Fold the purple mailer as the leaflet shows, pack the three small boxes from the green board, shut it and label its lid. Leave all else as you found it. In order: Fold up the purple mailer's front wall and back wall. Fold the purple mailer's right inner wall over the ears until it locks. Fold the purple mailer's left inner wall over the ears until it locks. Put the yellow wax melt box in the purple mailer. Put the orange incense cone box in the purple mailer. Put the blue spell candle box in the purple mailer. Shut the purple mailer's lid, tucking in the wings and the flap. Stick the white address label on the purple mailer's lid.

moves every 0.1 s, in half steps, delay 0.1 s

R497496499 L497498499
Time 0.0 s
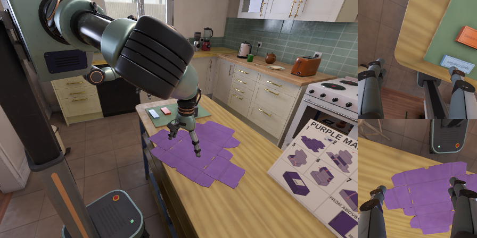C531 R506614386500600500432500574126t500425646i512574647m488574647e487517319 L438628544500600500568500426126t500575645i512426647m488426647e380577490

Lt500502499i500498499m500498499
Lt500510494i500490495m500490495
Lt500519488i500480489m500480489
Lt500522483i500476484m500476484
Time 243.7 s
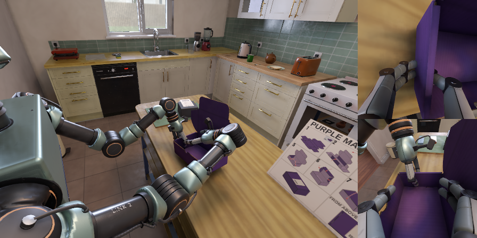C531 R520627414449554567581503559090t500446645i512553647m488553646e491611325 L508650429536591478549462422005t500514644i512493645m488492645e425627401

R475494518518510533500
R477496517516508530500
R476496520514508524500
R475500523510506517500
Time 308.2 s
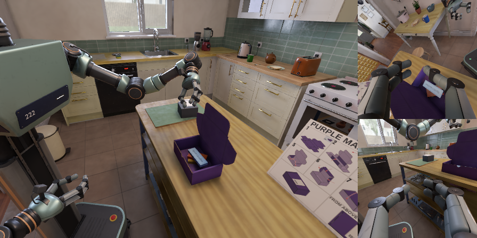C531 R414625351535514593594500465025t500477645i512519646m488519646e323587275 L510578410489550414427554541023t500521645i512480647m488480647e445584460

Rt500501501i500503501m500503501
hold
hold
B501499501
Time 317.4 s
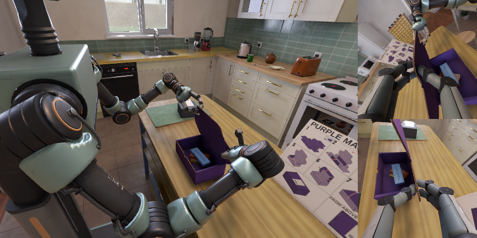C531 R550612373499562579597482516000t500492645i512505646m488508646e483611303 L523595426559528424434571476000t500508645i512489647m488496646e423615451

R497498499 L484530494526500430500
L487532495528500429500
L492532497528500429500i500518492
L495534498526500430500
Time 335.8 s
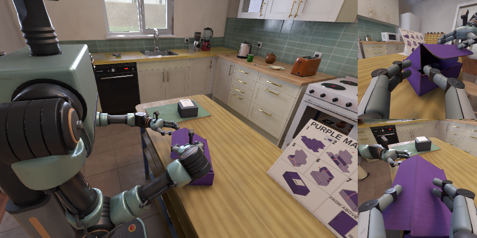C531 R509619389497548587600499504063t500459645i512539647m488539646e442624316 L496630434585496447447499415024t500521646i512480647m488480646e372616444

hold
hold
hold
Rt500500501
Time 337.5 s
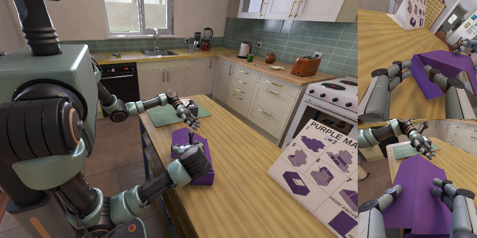C531 R509619389497548587600499504063t500459645i512539647m488539646e442624316 L525630442551541425443451434024t500521646i512480647m488480646e418615455

L568498476497516541500
L555502472499512536500
L546502467499510531500
L537504460501508526500
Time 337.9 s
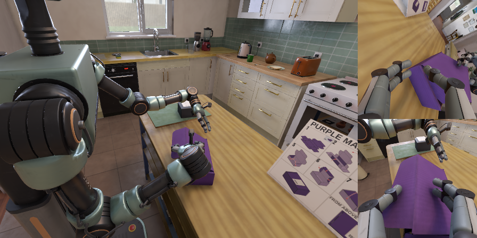C531 R509619389497548587600499504063t500459645i512539647m488539646e442624316 L539630438529551419453433442024t500521646i512480647m488480646e447602452

Rt500500501 L533504458501506521500
L530504457503506521500
L524506440502504519500
L516510417501502517500
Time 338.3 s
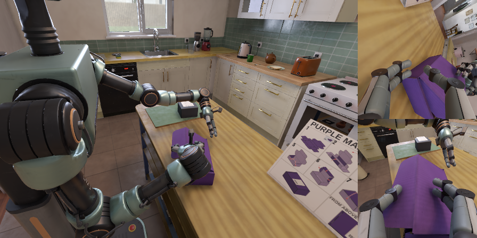C531 R509619389497548587600499504063t500459646i512539647m488539646e442624316 L546632429515555418462427444024t500521646i512480647m488480646e462588448

L506512397501504517500
L498508394501506515500
Rt500501499 L491508393497506512500
L488510395496504511500
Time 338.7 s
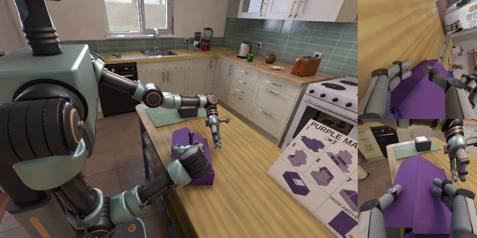C531 R509619389497548588600499504063t500459646i512539647m488539646e442624316 L547634408506556418469423445024t500521646i512480647m488480646e468584439

L486508405496504511500
L484504424495506509500
L477504451496504506500
Rt500499500 L470500474497502504500
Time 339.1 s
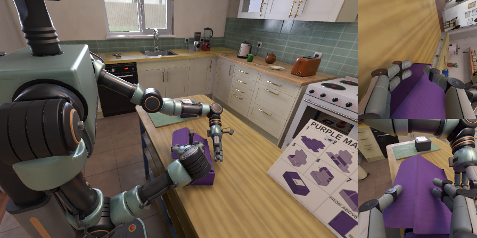C531 R509619389497548588600499504062t500460645i512539647m488539646e442624316 L545636389499554416472419449024t500521646i512480647m488480646e469585429

L474498492
hold
L494498501
hold
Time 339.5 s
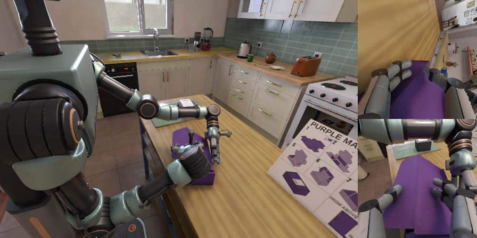C531 R509619389497548588600499504063t500459645i512539647m488539646e442624316 L541636388498553415473418449024t500521646i512480647m488480646e464592426

Rt500500501
hold
Lm500500501
hold
L496496502
L495496503
hold
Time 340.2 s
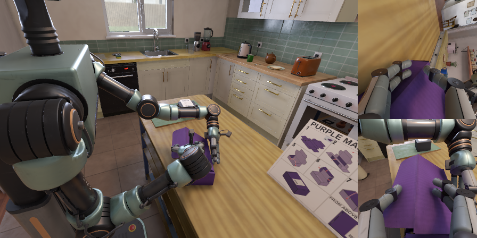C531 R509619389497548588600499504063t500459646i512539647m488539646e442624316 L541636388498553415473418449024t500521646i512480647m488480647e464592426

Lm500500499
Rt500501499
R498500501499498498500t500505499i500495499m500495500
R500500500500496491500t500508500i500494500m500493500
R501502497501494484500t500510499i500492499m500492499
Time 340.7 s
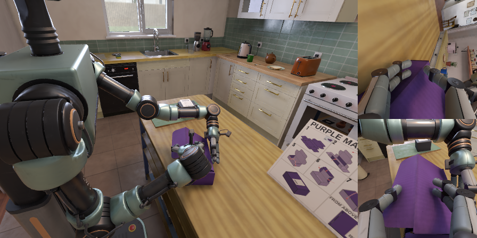C531 R509619389497548587600499504062t500459645i512538647m488539646e442624316 L541636388498553415473418449024t500521646i512480647m488480647e464593426

R501502497499492480500t500523495i500483497m500483497
R501502497498492481500t500535488i500474493m500474493 Lm500501500
R504502498498492481500t500532487i500476493m500476493
R505506497497492479500t500523491i500482495m500480494
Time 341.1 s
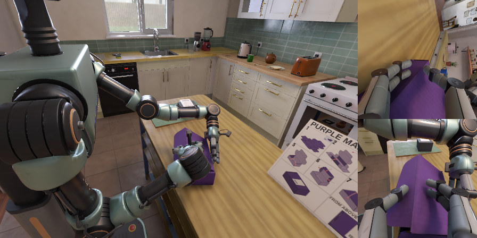C531 R509619389498549587599487510026t500479642i512520644m488522644e442624316 L541636388498553415473418449024t500521646i512480647m488479647e464593426

R507508497498492477500t500511497i500495500m500492499 Lm500503499
R509508496498492477500t500504501i500505504m500499502 Lm500504499
R512508497499492479500t500498502i500511505m500507503 Lm500505499
R513508496499490479500t500489504i500517506m500515505 Lm500506499
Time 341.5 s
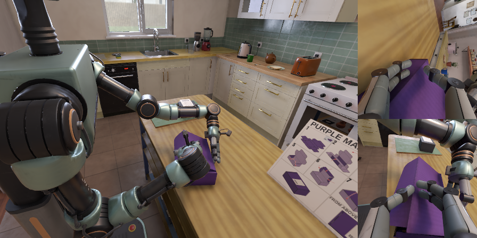C531 R510619388499550587595473516007t500485642i512507641m488509642e441624315 L542636388499553415472419449026t500521646i512480647m488477647e464592426

R512508497500488476500t500485503i500518504m500517504 Lm500507499
R508506498499490479500t500489501i500513502 Lm500507498
R504502498 L493500499
Rt500501499
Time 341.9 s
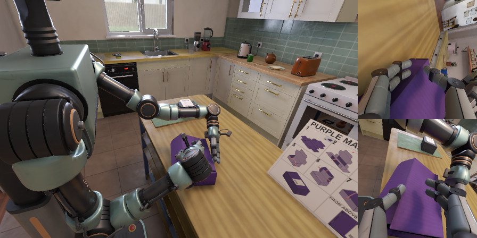C531 R511621387500550587588460523045t500464647i512526647m488526647e442624314 L541636388498553415472418449024t500521646i512480647m488480647e464593426

Rt500504499
R497498499500500500500t500506499 L497498499500500500500
Rt500507499
Rt500508499
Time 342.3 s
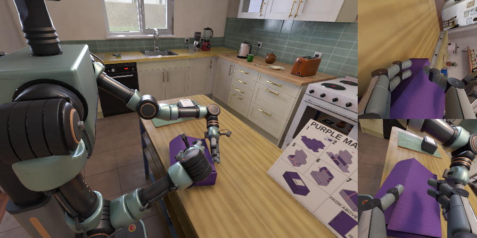C531 R511621387500550587588459524048t500463646i512529647m488528647e443624314 L541636388498553415473418449024t500521646i512480647m488480646e464592426

Rt500507499
Rt500507499
Rt500507499
R501500502 Lm500503499
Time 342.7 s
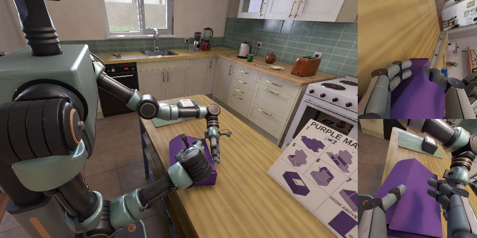C531 R511621387500550587588459524044t500468645i512529647m488528647e443624314 L541636388499553415472418449024t500521646i512480647m488481646e464592426

R503502501500500496500t500506500 L494498501
R505502502501500493500 L493498499
R505502502499500494500t500506499 L491498500499502503500
Rt500506499 L493498499m500503500
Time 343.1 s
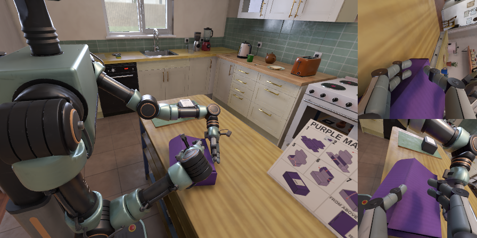C531 R511621387500550587587457524042t500469646i512529647m488528647e442624314 L541636388499553415472419449024t500521646i512480647m488480646e464593426

hold
Rt500507499
R504498500t500508498
R512484501
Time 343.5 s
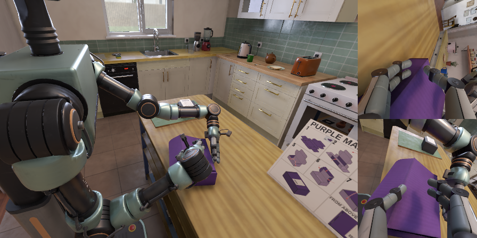C531 R512621387500550587587457525043t500469646i512529647m488528647e442624314 L541636388498553415472418449024t500521646i512480647m488479647e465592426

R521466501
R529456501t500509498 Lm500505499
R532456502 Lm500505498
R536458501
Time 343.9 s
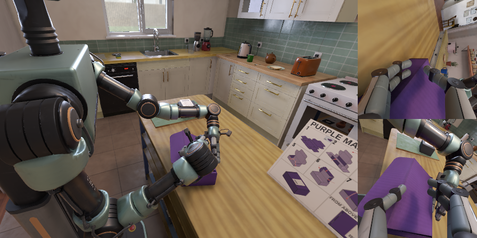C531 R515614388500550587587457525043t500468646i512529647m488528647e448624314 L541636388498553415472418449024t500521646i512480647m488479647e465592426

R537462502t500510498 L490502498499500503500m500506498
R528478502
Rt500509498
R506504499
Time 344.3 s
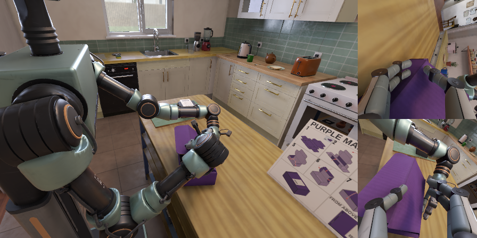C531 R520607388500550587587457525041t500471645i512529647m488528647e458622315 L541636388499553415472418449024t500521646i512480647m488479647e464592426

hold
Lm500507498
Rt500506499
Rt500503500i500503500m500503500
R498508496499504503500t500495500i500509500m500510500
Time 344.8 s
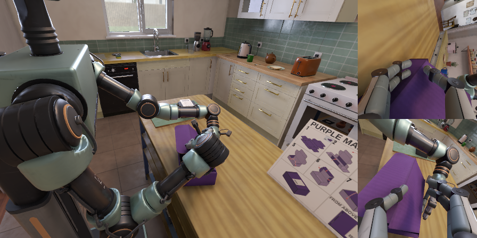C531 R520607388500550587587457525040t500472645i512529647m488528647e458622315 L541636388499553415472418449024t500521646i512480647m488479647e464592426

R491508495498506510500t500493500
R486508493498508514500t500492500 Lm500507498
R481504493499508516500t500494500
R477502493501506515500t500495500 L497496499m500501500
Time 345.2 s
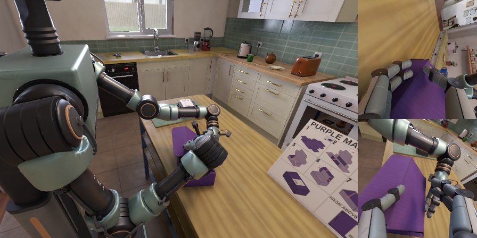C531 R519608387499550586591465521056t500464645i512537647m488538647e457622314 L541637388498553415473418450021t500521646i512480647m488485645e464593426

R477500493501506515500t500496500 Lm500496501
R479500492500506518500 Lm500495502
R479500492500506518500 Lm500495501
R479500492500506518500t500500501
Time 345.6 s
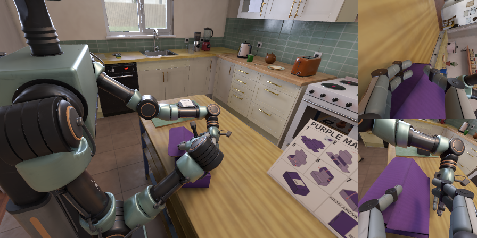C531 R514609385497550586596477517061t500460645i512537647m488538647e454623312 L541636388497553415473418450023t500521646i512480647m488482646e464592426

R481500493499506516500
R487500495499504512500t500501500
R493500499500502504500
hold
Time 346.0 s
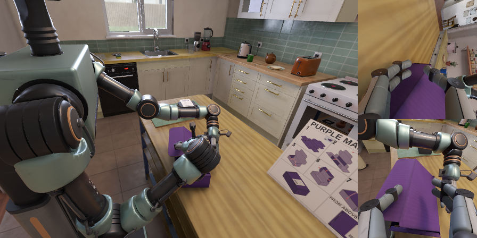C531 R511609384495550586598486514060t500461646i512537647m488538647e452623310 L541636388498553415473418450024t500521646i512480647m488480646e464592426

hold
R498488501
R498482501
R497486499
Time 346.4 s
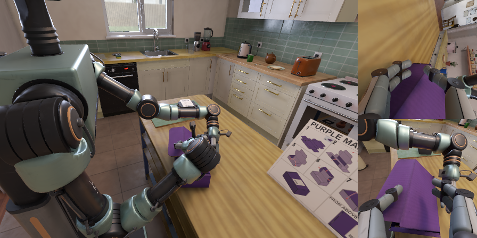C531 R512608384495550586598486513060t500461645i512537647m488538647e453623310 L541636388498553415473418450024t500521646i512480647m488480646e464592426

R496494500
hold
R498498501
R496500500 L496498500
R487500500 L491498495496502502500
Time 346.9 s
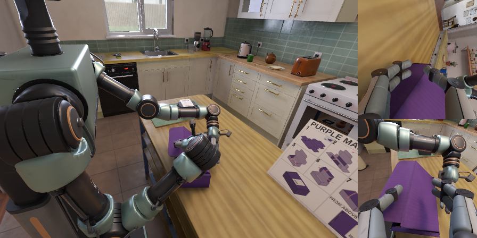C531 R511607384495550586598486513060t500461645i512537647m488538647e453623310 L541636388498553415473418450024t500521646i512480647m488480646e464592426

R474502501 L484498490493506503500
R467504500501502502500 L481496487491508504500
R470504501 L481498487493506503500
R476508500 L484498490495504503500
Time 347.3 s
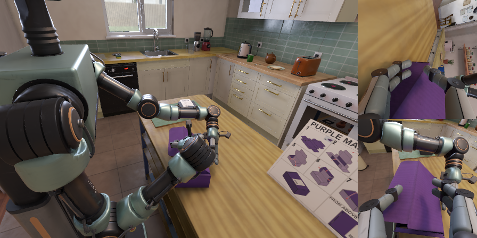C531 R507607384495550586598487513060t500461645i512537647m488538647e449624312 L539636386494549413473415454024t500521646i512480647m488480646e465592426

R483514501 L488498493496504502500
R490520502499496494500
R495524503500490487500 L496498500
R497524504500486478500
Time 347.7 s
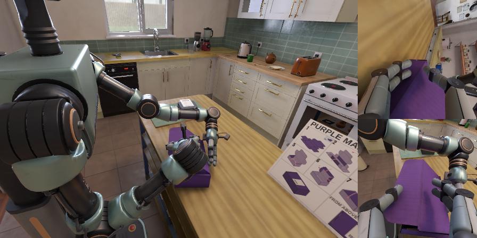C531 R504610385496550586598485513060t500461645i512537647m488538647e443624313 L537636385491547412473414457024t500521646i512480647m488480646e465591426

R497522504502484472500
R498522505501484471500
R500522504501486473500 L497498499498500501500
R504522503501488479500
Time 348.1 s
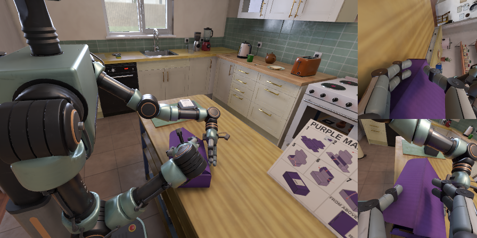C531 R504615386495550587592468523060t500460645i512537647m488538647e440624313 L537636385491547412473414457024t500521646i512480647m488480646e465592426

R507520501500492487500
R504514500 Lm500501500
Rt500502501 L496498500
hold
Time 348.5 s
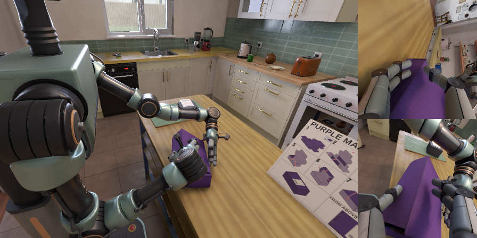C531 R505620386495550586586459529061t500460645i512537647m488538647e439624313 L537636385490546412473413458024t500521646i512480647m488479646e465591426

hold
Rt500503500
R500500500
R504506498500506500500
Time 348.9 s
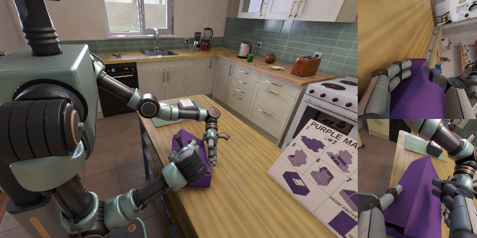C531 R505620386495550586587459529061t500460646i512537647m488538647e439624313 L537636385490546412473413458024t500521646i512480647m488479646e465591426

R508512494501510502500t500503500 Lm500502501
R513514494500514509500t500504499
R517514494500514518500 Lm500502500
R520514495500514522500
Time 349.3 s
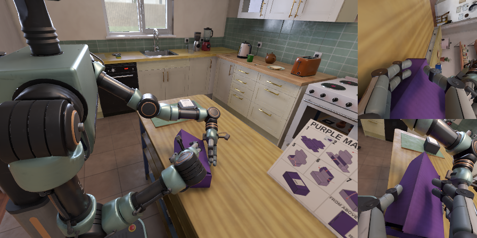C531 R507622385499550587590463522060t500460646i512537647m488538647e438624311 L537636385491546412473413458024t500521646i512480647m488480648e465591426

R518512496499512521500
R510508498500508513500
hold
R500500500500502500500
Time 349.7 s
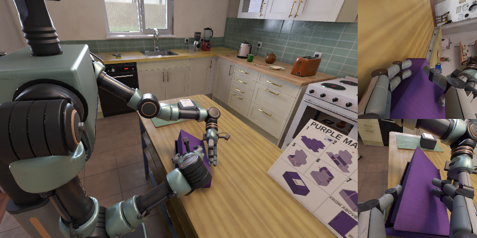C531 R510624384498550587596475516061t500460645i512537647m488538647e441624309 L537636385491546412473413458024t500521646i512480647m488480647e465591426

Rt500505500 Lm500502499
R500500500501500497500
R496508500501500488500
R491516500499500479500t500505499 Lm500502499
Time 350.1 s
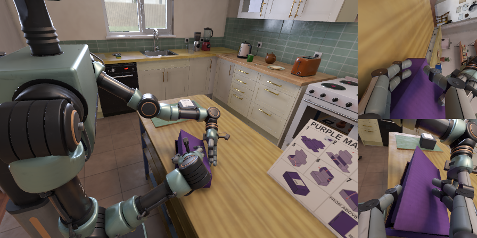C531 R510625384499550587595474516061t500460646i512537647m488538647e441624308 L537636385491546412473413458024t500521646i512480647m488480647e465591426

R487522500500500476500t500505499
R487520502501500479500
R489516501500498496500m500499500
R491512500499498512500 L497500499m500502499
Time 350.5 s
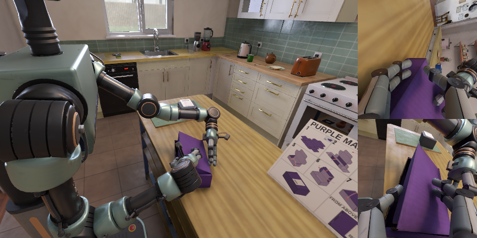C531 R508629384506549587591461516059t500462645i512537647m488539647e433624309 L537636385491546412473413458024t500521646i512480647m488480647e465591426

R491510500499502527500t500503500 L500500500
R492508502498506534500t500503500 L503498501
R494510505499512536500m500495500 L506494499
R494512507498516534500t500503500m500494499 L509490500
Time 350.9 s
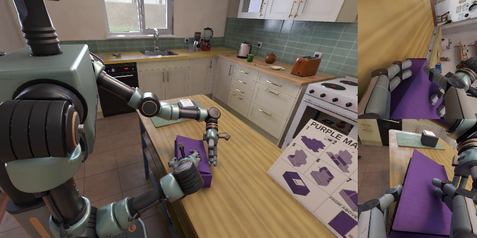C531 R506630384499550587597478514061t500462645i512537647m488542647e434624309 L537636385490546412473413458023t500521646i512480647m488481646e466590426

R494518507498518534500m500493499 L511484499502500499500m500499501
R494520505498516532500m500492499 L512480501
R495514503500510522500t500501500 L506484499
Rt500498500
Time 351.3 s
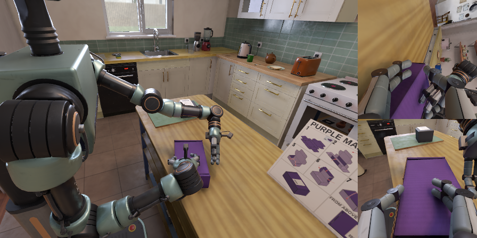C531 R506633386499550587600499502056t500464645i512537647m488537646e433624311 L540634385490547412473414457024t500521646i512480647m488480647e469585427

Rt500497500
Rm500497501
R496508500 L498494501
Rm500498501 L501468506
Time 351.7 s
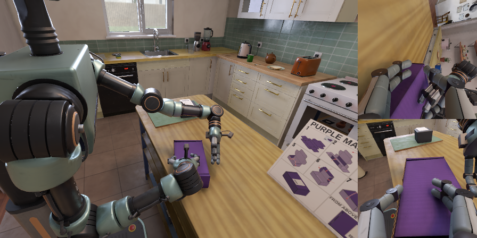C531 R506633386499549587600500501058t500462645i512537647m488536646e433624311 L540633385490547412473414457024t500521646i512480647m488480647e469585427

R498510501 L502442513
R504510503m500499501 L499440521
R511510504m500500501 L498450528
R519510507498500505500m500502501 L495464536
